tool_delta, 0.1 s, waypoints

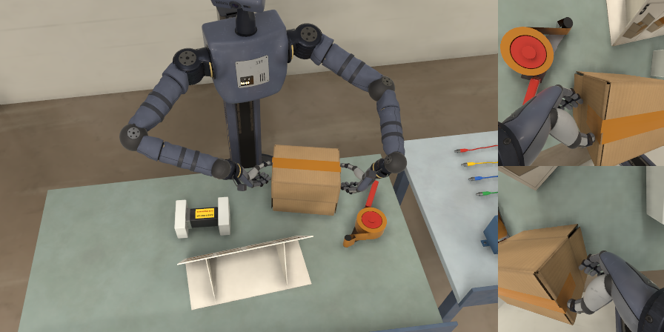R 12 1357 1040, 83 11 54, -6 99 -12, 65, tips 15 7 124, 21 87 125, 4 87 125, -13 88 122, -27 88 110. L 292 1355 1006, -69 34 64, 1 -87 49, 65, tips 15 -7 124, 21 -87 126, 4 -87 125, -12 -88 122, -27 -89 109. Base. Camera 2273, -3 79 62, 100 4 0

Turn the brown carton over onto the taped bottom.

R505495503497500497499t501500500i500500500m500500500r500500500l500502500 L507503504503500503501t500500500i500500500r500500500l500499500 B500500500
